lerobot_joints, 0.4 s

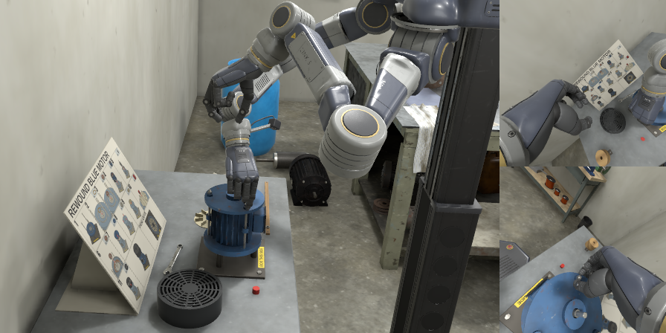R joints 21 59 -100 76 93 -50 -59, 396 52 206, 0 0 -100, -26 97 0, 4, tips 18 33 125, 16 60 125, 6 44 74, -10 41 66, -22 40 59. L joints 54 74 -70 123 55 -92 48, 443 165 472, 2 1 -100, -98 17 -2, 26, tips 15 -27 124, 24 -67 125, 7 -67 125, -10 -40 66, -21 -39 59. Torso joints 819. Base. Camera 406 1308 898, -1 -90 -43, -100 -2 5
{"right_j1.pos": 20.8, "right_j2.pos": 58.6, "right_j3.pos": -99.9, "right_j4.pos": 75.6, "right_j5.pos": 93.3, "right_j6.pos": -50.3, "right_j7.pos": -58.9, "right_grip.pos": 5, "right_thumb_x.pos": 17.9, "right_thumb_y.pos": 32.9, "right_thumb_z.pos": 124.7, "right_index_x.pos": 15.6, "right_index_y.pos": 60.5, "right_index_z.pos": 125.2, "right_middle_x.pos": 6.5, "right_middle_y.pos": 44.0, "right_middle_z.pos": 73.7, "right_ring_x.pos": -9.9, "right_ring_y.pos": 41.2, "right_ring_z.pos": 66.1, "right_little_x.pos": -21.8, "right_little_y.pos": 39.9, "right_little_z.pos": 59.3, "left_j1.pos": 53.9, "left_j2.pos": 73.6, "left_j3.pos": -70.2, "left_j4.pos": 123.4, "left_j5.pos": 55.2, "left_j6.pos": -91.5, "left_j7.pos": 48.1, "left_grip.pos": 27, "left_thumb_x.pos": 15.4, "left_thumb_y.pos": -26.6, "left_thumb_z.pos": 124.0, "left_index_x.pos": 23.8, "left_index_y.pos": -67.2, "left_index_z.pos": 125.4, "left_middle_x.pos": 6.5, "left_middle_y.pos": -67.5, "left_middle_z.pos": 125.4, "left_ring_x.pos": -9.7, "left_ring_y.pos": -40.4, "left_ring_z.pos": 65.7, "left_little_x.pos": -21.1, "left_little_y.pos": -39.3, "left_little_z.pos": 59.3, "t1.pos": 819.4, "forward.pos": 0.0, "left.pos": 0.0, "turn_left.pos": 0.0}

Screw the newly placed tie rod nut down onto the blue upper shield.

{"right_j1.pos": 20.8, "right_j2.pos": 58.6, "right_j3.pos": -99.9, "right_j4.pos": 75.6, "right_j5.pos": 93.2, "right_j6.pos": -50.2, "right_j7.pos": -58.8, "right_grip.pos": 0, "right_thumb_x.pos": 4.4, "right_thumb_y.pos": 37.7, "right_thumb_z.pos": 124.3, "right_index_x.pos": 27.9, "right_index_y.pos": 56.1, "right_index_z.pos": 124.8, "right_middle_x.pos": 6.4, "right_middle_y.pos": 43.9, "right_middle_z.pos": 72.9, "right_ring_x.pos": -9.9, "right_ring_y.pos": 41.2, "right_ring_z.pos": 65.8, "right_little_x.pos": -21.6, "right_little_y.pos": 39.9, "right_little_z.pos": 58.9, "left_j1.pos": 53.9, "left_j2.pos": 73.6, "left_j3.pos": -70.2, "left_j4.pos": 123.4, "left_j5.pos": 55.2, "left_j6.pos": -91.6, "left_j7.pos": 48.2, "left_grip.pos": 27, "left_thumb_x.pos": 15.4, "left_thumb_y.pos": -26.6, "left_thumb_z.pos": 124.0, "left_index_x.pos": 23.9, "left_index_y.pos": -67.2, "left_index_z.pos": 124.9, "left_middle_x.pos": 6.6, "left_middle_y.pos": -67.4, "left_middle_z.pos": 125.3, "left_ring_x.pos": -9.8, "left_ring_y.pos": -40.4, "left_ring_z.pos": 65.8, "left_little_x.pos": -20.8, "left_little_y.pos": -39.3, "left_little_z.pos": 59.3, "t1.pos": 819.5, "forward.pos": -0.1, "left.pos": -0.1, "turn_left.pos": 0.0}
